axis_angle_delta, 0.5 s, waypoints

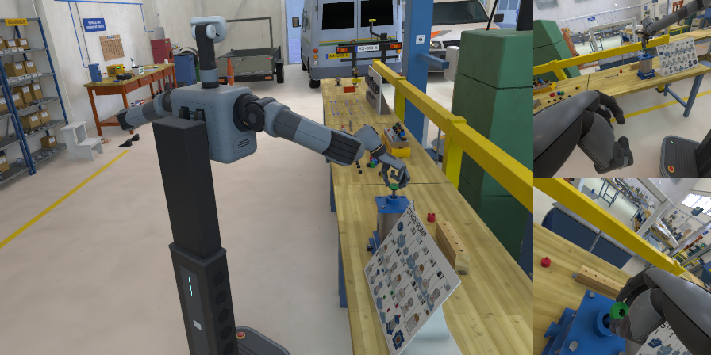R 484 -502 298, 0 -1 -100, 34 -94 1, 30, tips 18 24 123, 25 69 124, 6 71 124, -14 43 56. L 332 380 393, -33 -28 -90, -64 77 0, 10, tips 18 -28 108, 26 -65 109, 6 -44 74, -13 -40 67. Base. Camera -863 -1082 933, 68 63 -38, 66 -75 -7

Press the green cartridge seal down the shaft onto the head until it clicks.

right position: -0.1 0.0 -3.0; gripper: 1.5; thumb: 0.5 3.8 -1.6; index: -0.2 -1.9 -0.6; middle: 0.0 -2.1 -0.9; ring: 0.0 0.0 0.0
left position: 0.0 0.0 0.0; thumb: 0.0 0.0 0.0; index: 0.1 0.0 0.0; middle: 0.0 0.0 0.0; ring: 0.0 0.0 0.0
base: 0.0 0.0 0.0
